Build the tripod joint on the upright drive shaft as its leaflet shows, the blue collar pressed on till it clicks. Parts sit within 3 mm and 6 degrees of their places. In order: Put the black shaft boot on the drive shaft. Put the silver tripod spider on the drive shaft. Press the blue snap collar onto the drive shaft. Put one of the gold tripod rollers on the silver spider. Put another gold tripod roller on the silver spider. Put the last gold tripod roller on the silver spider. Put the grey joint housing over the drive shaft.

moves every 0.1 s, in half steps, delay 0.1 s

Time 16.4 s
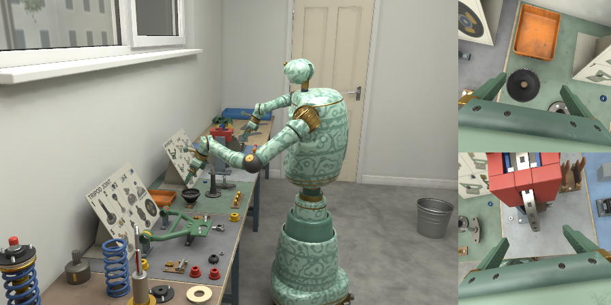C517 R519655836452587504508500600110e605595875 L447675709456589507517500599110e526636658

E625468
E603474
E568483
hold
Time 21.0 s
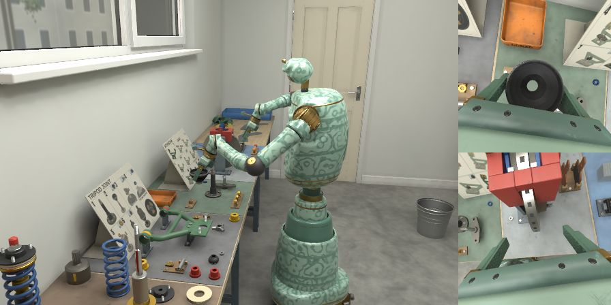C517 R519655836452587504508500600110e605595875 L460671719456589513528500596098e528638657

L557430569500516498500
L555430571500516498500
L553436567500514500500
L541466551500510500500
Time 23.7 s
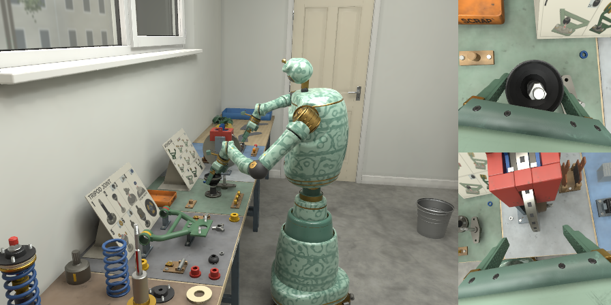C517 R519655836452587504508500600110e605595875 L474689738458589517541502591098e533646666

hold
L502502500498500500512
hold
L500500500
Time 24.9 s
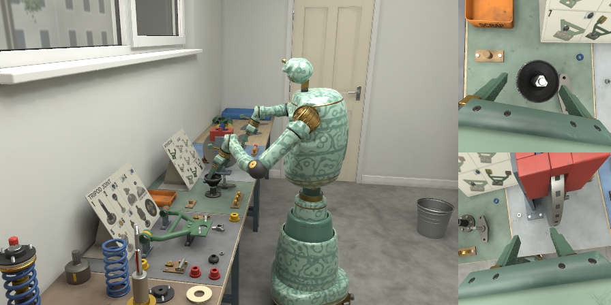C517 R516660819455589505513501599061e590620868 L479677730457589514533501594104e533645660

R433544435 L560516397500468496500e554518425
R425548448 L556518393500466496496e560514423
R421552454 L548518391500466496500
R421552456 L536518387500466496496
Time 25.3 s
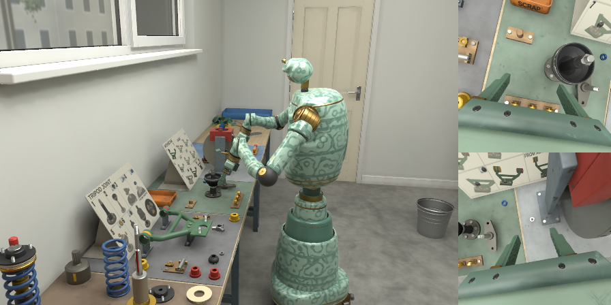C517 R501670807457590506513500599061e574635854 L490680709457590504510500599096e544647643

R419554456 L524520382500466498500
R419552456498500502495 L512522380500466498496
R419552456 L500522380498466496500
R419552456500502502493 L492520382500466496496
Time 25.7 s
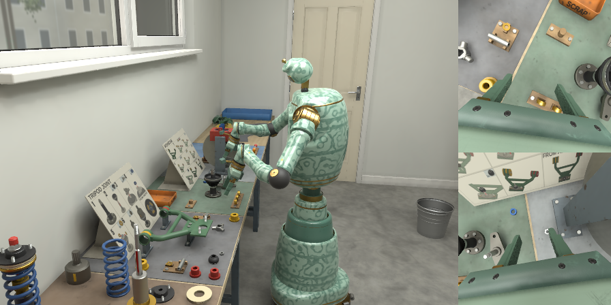C517 R484681797457590505513500599056e563642840 L493684684458591494486500599088e554641627

R419552456500502500500 L490520382500468496500e537462445
R421550456500502500491 L488518382500468498496
R423550456500502500500 L488518384500468498500
R425552460500502500500 L488518384500468498496
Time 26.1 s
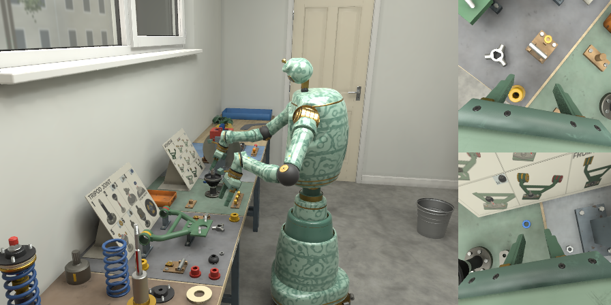C517 R468692787458591506515500599040e551642824 L491688660463592486464500593080e561633616

R447556473 L490518384500468498500
R474554489 L490520390500470498500
R492540500498502502500 L494530418500478498500
R498522504 L497538452500486500500
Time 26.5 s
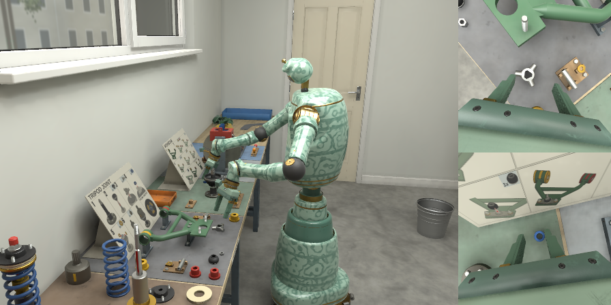C517 R461701783459591507516500599040e546641815 L489692639467592479446500584076e564626611

R500510504 L500536480
L500524494
R502500502 L500510500
hold
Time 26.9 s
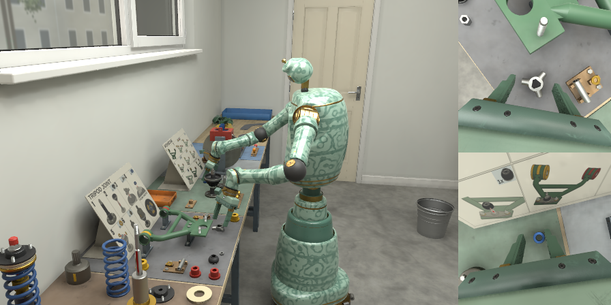C517 R461703784458591506516501599040e546642814 L488699635468592478443500582076e565628611

hold
hold
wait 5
L502518500500498500500
L504536498500494500500
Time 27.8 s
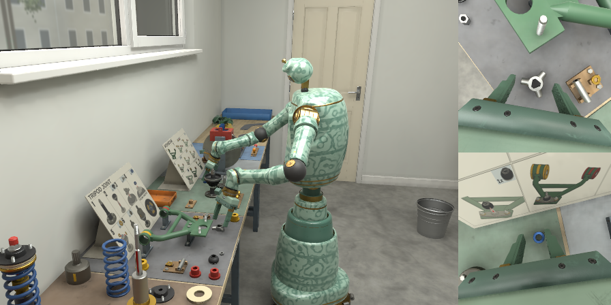C517 R461703784458591506516501599040e546642814 L488699635468592478443500582076e565628611

L504540498500494498500
L504528498500496500500
L502514500500498500500
hold
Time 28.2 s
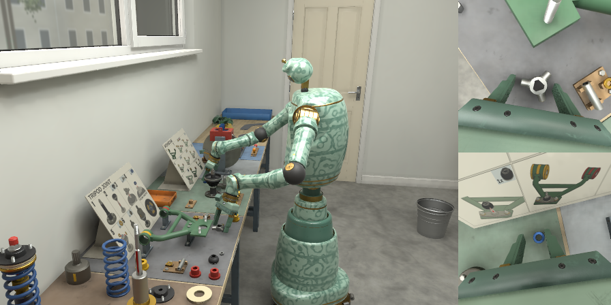C517 R461703784458591506516501599040e546642814 L489706635469592477440500580076e565632614

hold
L502498500500500500462
hold
hold
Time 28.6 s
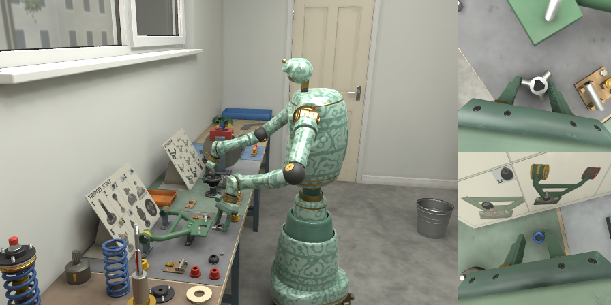C517 R461703784458591506516501599040e546642814 L489707635470592477440500580050e565632614

hold
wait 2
L500476502
L500454508500504500500
L497442534500514500500
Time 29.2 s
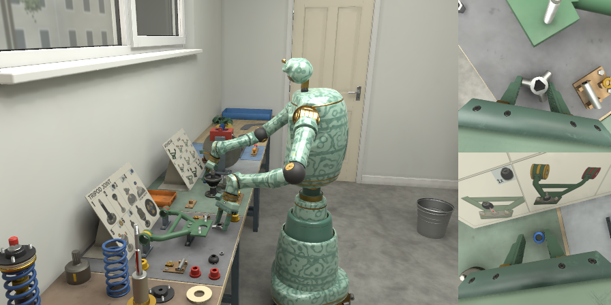C517 R461703784458591506516500599040e546642814 L489702636469592477441500581050e565630613

L495444564500526500500
L490450586500534500500e484512514
L490454594500538500500
L492456598500540502500
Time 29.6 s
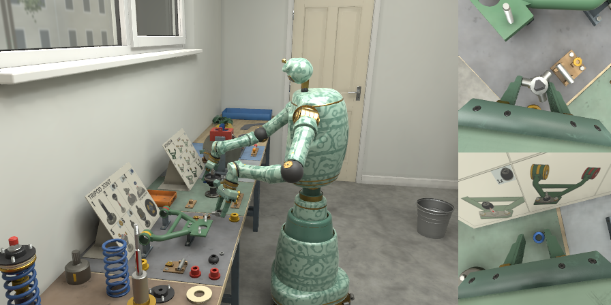C517 R461703784458591506516501599040e546642814 L488693649466593483457501590050e563630613

L492456600500540502500
L492456600500540500500
L492458598500538500500
L494458596502538500500
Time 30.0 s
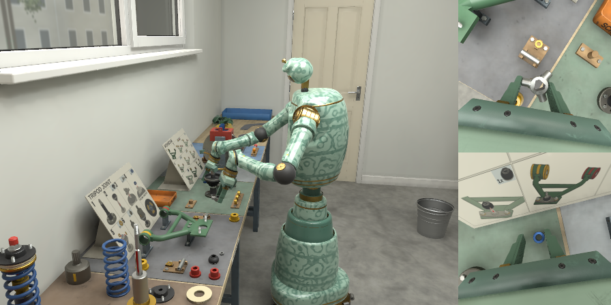C517 R461703784458591506516500599040e546642814 L486683672462592494488501599050e554635621

L494456596502540500500
L494456598500540500500e455518547
L494458598500540500500
L494458598500540500500
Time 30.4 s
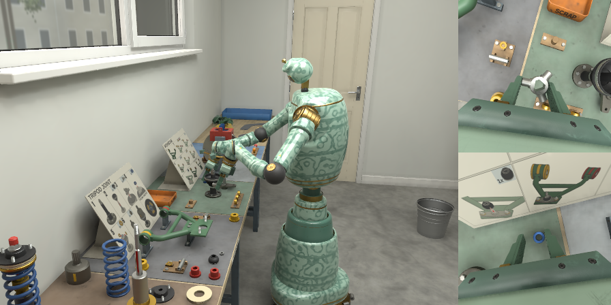C517 R461703784458591506516500599040e546642814 L484676690462593504513501599050e547637628

L494456598502540502500
L496456598502538502500
L496456598500538500500
L496454598500540500500e453494569
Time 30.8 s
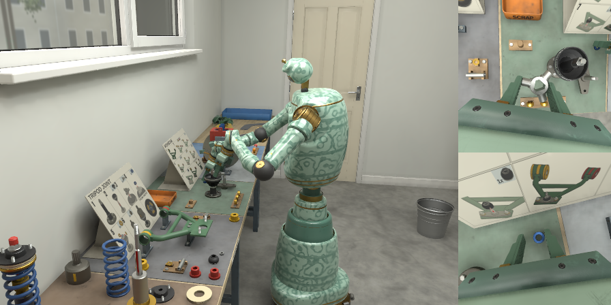C517 R461703784458591506516500599040e546642814 L483666713465593516543501590050e533637643

L496458594502538500500
L498480574502530500500
L499504550500520502500
L500516522502510502500
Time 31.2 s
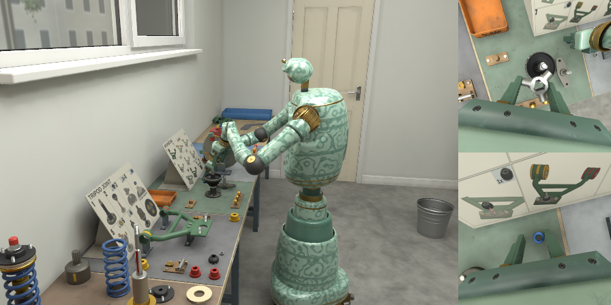C517 R461703784458591506516501599040e546642814 L482662729470593523562501578050e527637655

L502514506
L502508498
hold
hold
